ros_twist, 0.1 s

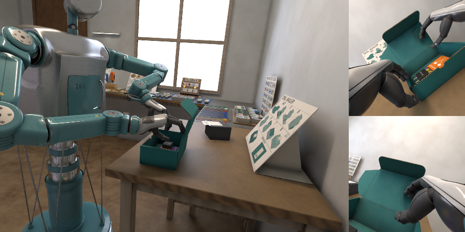R 565 -57 916, 54 57 -62, 75 0 66, 51, tips 15 13 124, 22 80 125, 4 79 125. L 453 99 878, 23 -18 -96, -97 0 -23, 53, tips 15 -14 124, 21 -80 125, 4 -83 126. Base. Camera 746 -730 1152, -26 94 -23, 96 28 8

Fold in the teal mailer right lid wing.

right_twist: {linear: {x: 0.007, y: -0.004, z: 0.006}, angular: {x: 0.00, y: 0.00, z: 0.00}}
right_gripper: {position: 0.052}
right_thumb: {thumb_x: 0.000, thumb_y: 0.000, thumb_z: 0.000}
right_index: {index_x: 0.000, index_y: 0.000, index_z: 0.000}
right_middle: {middle_x: 0.000, middle_y: 0.000, middle_z: 0.000}
left_twist: {linear: {x: 0.000, y: 0.000, z: 0.000}, angular: {x: 0.00, y: 0.00, z: 0.00}}
left_gripper: {position: 0.052}
left_thumb: {thumb_x: 0.000, thumb_y: 0.000, thumb_z: 0.000}
left_index: {index_x: 0.000, index_y: 0.000, index_z: 0.000}
left_middle: {middle_x: -0.003, middle_y: 0.022, middle_z: -0.006}
cmd_vel: {linear: {x: 0.000, y: 0.000}, angular: {z: 0.00}}
